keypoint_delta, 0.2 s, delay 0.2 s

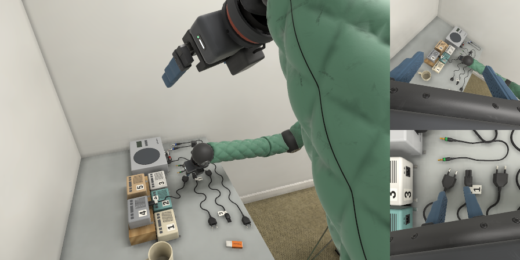R -23 759 784, -23 88 42, 87 0 49, 32. L 8 116 363, -41 63 67, 79 -12 60, 110. Camera 840, -1 55 83, 100 1 0

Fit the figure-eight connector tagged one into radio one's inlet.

R510520520516500516524500499 L500500500500500500500500500
